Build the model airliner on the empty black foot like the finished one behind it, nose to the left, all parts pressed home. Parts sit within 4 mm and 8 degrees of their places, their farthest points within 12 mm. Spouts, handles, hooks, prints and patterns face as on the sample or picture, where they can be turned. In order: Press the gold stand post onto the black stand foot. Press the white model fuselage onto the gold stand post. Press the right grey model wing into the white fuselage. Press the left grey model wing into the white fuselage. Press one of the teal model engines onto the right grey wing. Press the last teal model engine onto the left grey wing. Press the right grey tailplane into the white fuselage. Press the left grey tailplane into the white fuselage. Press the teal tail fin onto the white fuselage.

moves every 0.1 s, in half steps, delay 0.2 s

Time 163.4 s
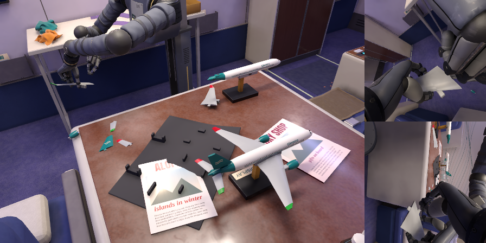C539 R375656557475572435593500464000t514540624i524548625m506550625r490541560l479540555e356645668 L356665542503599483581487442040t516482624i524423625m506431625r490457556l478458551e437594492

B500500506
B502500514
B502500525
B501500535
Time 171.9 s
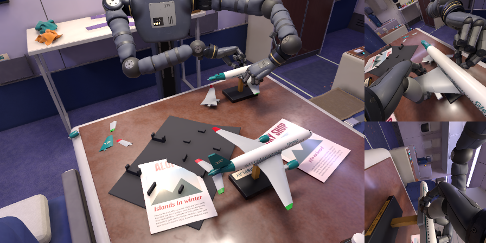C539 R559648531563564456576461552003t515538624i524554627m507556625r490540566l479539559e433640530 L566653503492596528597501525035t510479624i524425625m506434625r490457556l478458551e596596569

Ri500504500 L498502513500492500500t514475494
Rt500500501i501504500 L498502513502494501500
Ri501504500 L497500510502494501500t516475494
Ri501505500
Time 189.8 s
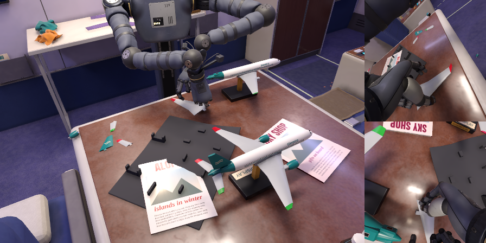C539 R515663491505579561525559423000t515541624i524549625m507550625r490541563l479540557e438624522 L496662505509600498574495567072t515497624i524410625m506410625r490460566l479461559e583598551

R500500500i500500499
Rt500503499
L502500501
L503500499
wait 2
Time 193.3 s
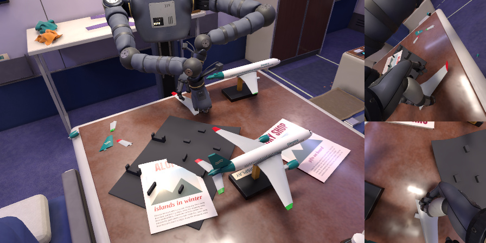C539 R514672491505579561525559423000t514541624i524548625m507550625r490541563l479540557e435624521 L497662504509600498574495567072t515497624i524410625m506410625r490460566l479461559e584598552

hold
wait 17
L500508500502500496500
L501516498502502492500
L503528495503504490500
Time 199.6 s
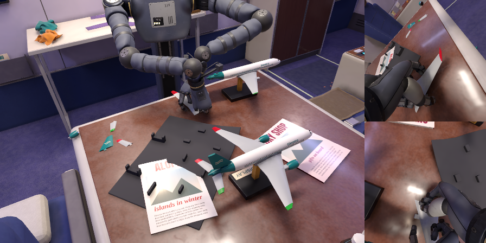C539 R514672491505579561525558423000t514541624i524548625m507550625r490541563l479540557e435623520 L499674502515599498576490564073t515497624i524410625m506410625r490460566l479461559e581603550

hold
hold
hold
hold
Li501499500
hold
hold
hold
Li500499500
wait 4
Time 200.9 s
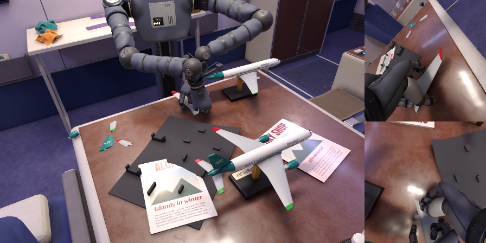C539 R514672491505579561525558423000t514541624i523548625m507550625r490541563l479540557e435624520 L499674502514599498576490564073t515497624i524410626m506410625r490460566l479461559e581603550

hold
hold
hold
hold
hold
Ri500502500
Li500500501
hold
hold
Li500499500
Li500499499
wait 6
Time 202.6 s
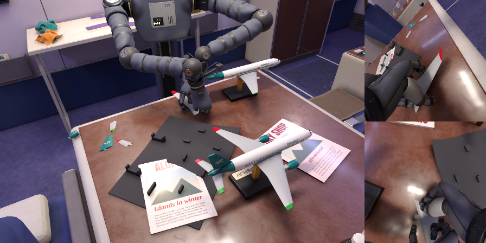C539 R514672491505579561525558423000t514541624i523548625m507550625r490541563l479540557e435624520 L499674502514599498576490564073t515497624i524409625m506410625r490460566l479461559e581603550

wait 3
Lt500493500i500506500m500505500
hold
Lt500493500m500505500
Lt500494500i500506500m500505500
Li500506500m500505500
Lt500495500i500506500m500505500
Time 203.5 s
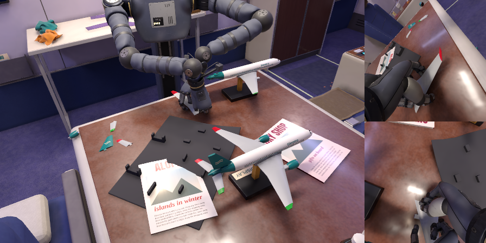C539 R514672491505579561525559423000t514541624i523548625m507550625r490541563l479540557e435624520 L499674501514599498576490564061t515490624i524414625m506415625r490460566l479461559e581603550

Li500505500m500505500
Lt500496500i500505500m500505500
Lt500497500i500505500m500504500
Lt500497500i500505500m500504500
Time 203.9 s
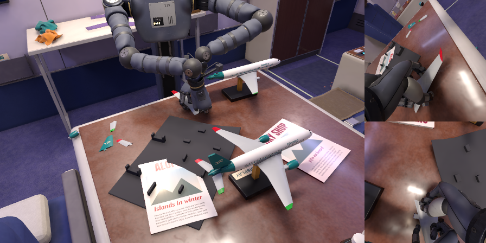C539 R514672491505579561525559423000t514541624i523548625m507550625r490541563l479540557e435624520 L499675502514599498576490564049t515485624i524420625m506421625r490460566l479461559e581603550

Lt500497500i500505500m500504500
Li500504500m500505500
Lt500502500i500504500m500499500
Ri501502500 Li500504500
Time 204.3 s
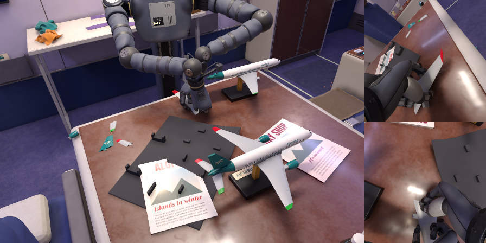C539 R514672491505579561525559423000t514541624i523548625m507550625r490541563l479540557e435624520 L499675502514599498576490564042t516482624i524425625m506425625r490460566l479461559e581603550

Li500504500
Li500504500
Li500504500
Li500504500
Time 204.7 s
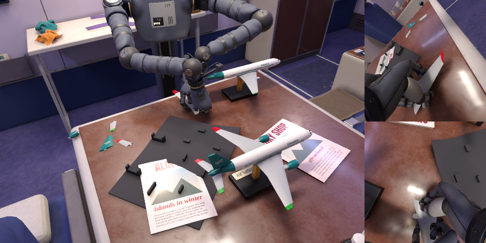C539 R514672491505579561525559423000t514541624i524548625m507550625r490541563l479540557e435624520 L499675502515599499576490564043t515484624i524429625m506424625r490460566l479461559e581603550

Lt500497500i499500500m500501500
Lt500490499i500502499m500504499r500500498l500499499
Lt501484498i499504499m500507498r500500497l501500497
Lt501485498i500507498l501500497
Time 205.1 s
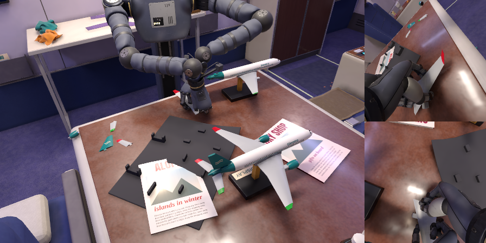C539 R514672491505579561525559423000t514541624i524548625m507550625r490541563l479540557e435624520 L499675502515599499576490564041t515484624i523431625m506424625r490460566l479461559e581603550

Li499508499m500506499r500500497l501500497
Lt500493499i500507499r500500497
Ll500500498
Lt500492499m500504499r500500497l500500498
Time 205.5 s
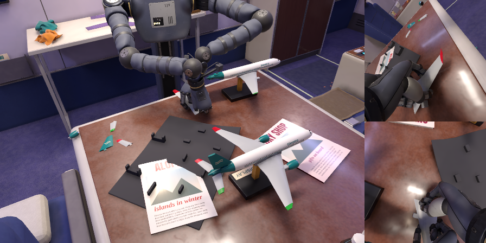C539 R514672491505579561525559423000t514541624i524548625m507550625r490541563l479540557e435624520 L499675502515599499576490564034t516479624i523433625m506427624r491460562l479461556e581603550

Li499505499l500500498
hold
Lr499499498l500499498
hold
hold
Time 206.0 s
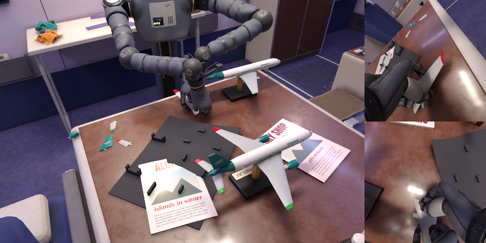C539 R514672491505579561525559423000t514541624i524548625m507550625r490541563l479540557e435624520 L499675502515599498576490564035t515480624i524433625m506428625r490460558l479460553e581603550

Lr500499499l500499499
R500498500
R504492497
R507482495e506480492 Lt501490499r500499499l500499499
R513470491e509464487
R517460488e516454486
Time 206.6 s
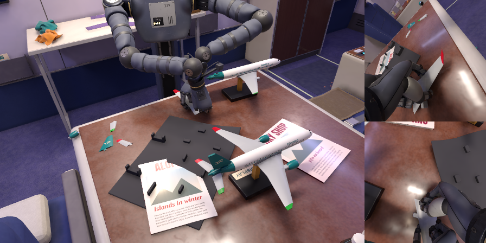C539 R515671491505579562525559423000t514541624i524548625m507550625r490541563l479540557e435623520 L499675502515599498576490564035t515480624i524433625m506428625r490458557l478459551e581603550

R522452487e524444487 L500498500
R524450483e529438490 L500494500
R521458486e525448495 L500488500
R514472489e519462498 L500482500
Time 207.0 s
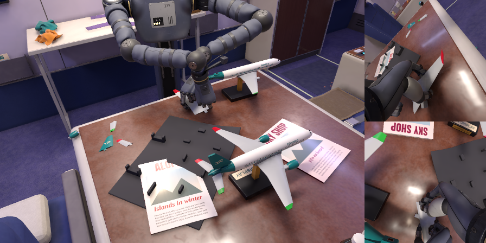C539 R519663488505579562525559423000t514541624i524548625m507550625r490541563l479540557e439614517 L499675502515599499576490564035t515480624i524433625m506428625r490458556l478458550e581603550

R507486495e510478498 L500478500
L500478500
L500482500
L500486500e499486497
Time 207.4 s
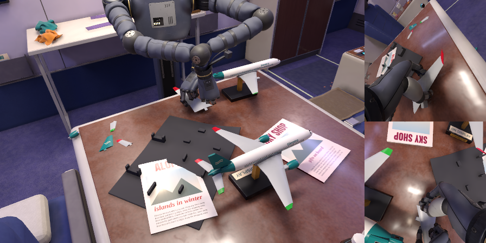C539 R522657486505579561525559423000t514541624i524548625m507550625r490541563l479540557e443605517 L499671502514599498576490564035t515480624i524433625m506428625r490458556l478458550e581601550

hold
hold
hold
hold
